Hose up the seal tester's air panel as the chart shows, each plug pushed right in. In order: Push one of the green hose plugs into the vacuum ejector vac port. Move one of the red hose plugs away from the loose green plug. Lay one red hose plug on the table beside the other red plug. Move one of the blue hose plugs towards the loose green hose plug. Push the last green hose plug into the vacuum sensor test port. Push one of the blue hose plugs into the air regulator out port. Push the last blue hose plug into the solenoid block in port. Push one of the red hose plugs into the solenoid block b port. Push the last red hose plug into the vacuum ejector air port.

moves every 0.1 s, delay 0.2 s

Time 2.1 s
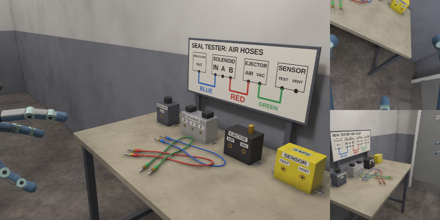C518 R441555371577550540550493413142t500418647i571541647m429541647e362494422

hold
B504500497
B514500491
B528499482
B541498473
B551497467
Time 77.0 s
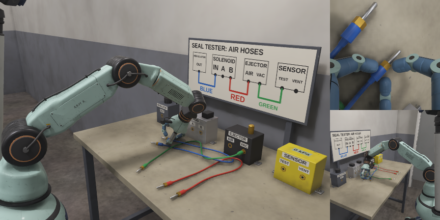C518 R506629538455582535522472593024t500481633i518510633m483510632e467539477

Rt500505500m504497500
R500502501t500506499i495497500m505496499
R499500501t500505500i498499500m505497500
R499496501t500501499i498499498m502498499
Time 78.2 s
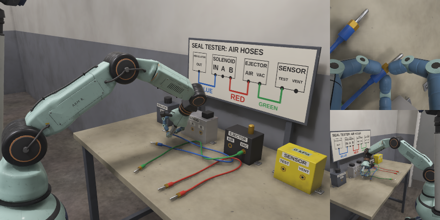C518 R506621538455582536522471593013t500485632i513507632m487508632e465535476

hold
hold
hold
hold
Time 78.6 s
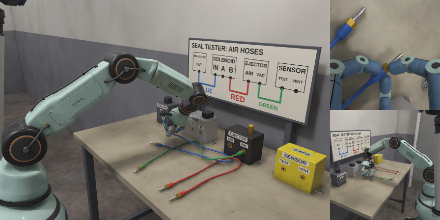C518 R506620538455582536522471593013t500485632i513507632m487508632e465535476

hold
hold
hold
hold
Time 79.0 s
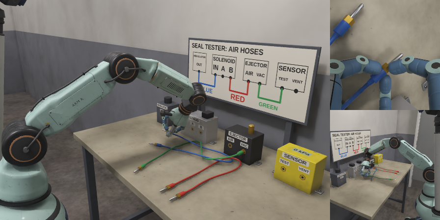C518 R506620538455582536522471593013t500485632i513507632m487508632e465535476

hold
R500496497
R500493494500499500500t500504497i496497497m505496496
R500488487502498503500
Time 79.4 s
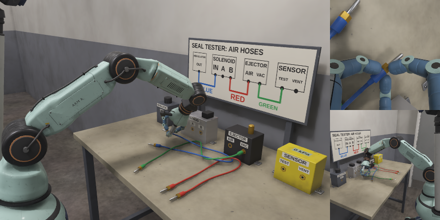C518 R506620538455582536522471593013t500485632i513507632m487508632e465535476

R500485480505497506500
R501485473507497509500t500505497
R500486468508497511500
R500489464507497511500i495496497m506495495
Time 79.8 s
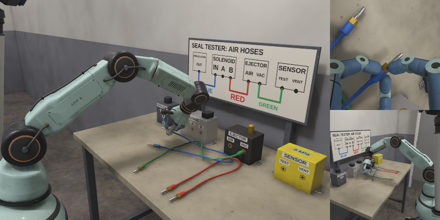C518 R506615532451578538521469593013t500485632i513507632m487508632e465533473

R500491459506496509500t500506496i494496496m507494494
R500495455503496505500
R499499453501496502500
R498501452500495500500
